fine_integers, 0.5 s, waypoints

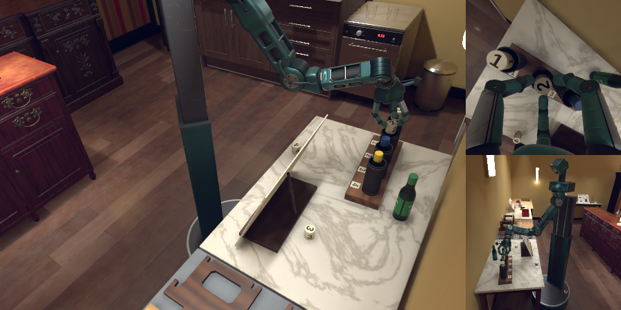R 558 -228 213, 27 -13 -95, -64 -77 -8, 39, tips 0 -28 152, 24 14 152, -25 14 153. Base. Camera -140 -1142 946, 10 76 -64, 98 -19 -7
55767,-22776,21343,28914,-10594,4655,3946,0,-2774,15235,2423,1399,15209,-2456,1418,15263,0,0,0

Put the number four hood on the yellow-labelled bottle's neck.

48787,-19478,24507,29444,-9008,4650,4909,0,-3290,15228,2832,1633,15215,-2777,1635,15261,-6,1,1
